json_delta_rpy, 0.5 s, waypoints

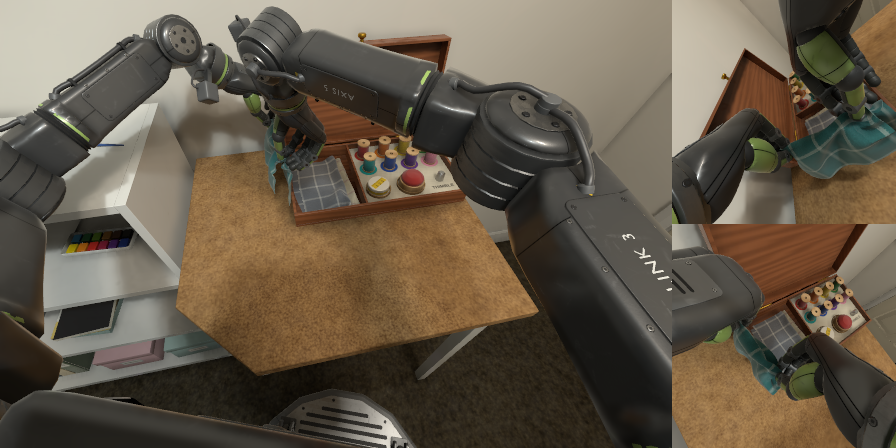R 525 179 155, -15 42 -90, 72 -58 -38, 0, tips 16 44 122, 22 56 125, 4 54 124, -12 50 122, -27 51 110. L 627 229 155, 19 -4 -98, -53 84 -14, 0, tips 13 -41 124, 21 -51 126, 2 -50 126, -13 -47 121, -28 -49 109. Base. Head 9 52. Camera 98 14 513, 61 9 -79, 15 -99 0

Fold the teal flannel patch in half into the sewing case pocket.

{"right": {"position": {"x": 0.8, "y": -0.9, "z": -3.2}, "thumb": {"thumb_x": 2.5, "thumb_y": 19.6, "thumb_z": -9.7}, "index": {"index_x": -2.2, "index_y": -14.9, "index_z": -6.6}, "middle": {"middle_x": -0.2, "middle_y": -5.3, "middle_z": -2.7}, "ring": {"ring_x": 0.0, "ring_y": -0.1, "ring_z": 0.0}, "little": {"little_x": 0.1, "little_y": 0.0, "little_z": 0.0}}, "left": {"position": {"x": 1.2, "y": -2.5, "z": -4.2}, "rotation": {"roll": 1.6, "pitch": -1.1, "yaw": -5.2}, "grip": 0.01, "thumb": {"thumb_x": 5.5, "thumb_y": -29.2, "thumb_z": -13.9}, "index": {"index_x": -2.2, "index_y": 19.2, "index_z": -8.0}, "middle": {"middle_x": 2.5, "middle_y": 9.8, "middle_z": -5.1}, "ring": {"ring_x": 0.0, "ring_y": -0.8, "ring_z": 0.0}, "little": {"little_x": 0.1, "little_y": 0.0, "little_z": 0.0}}}
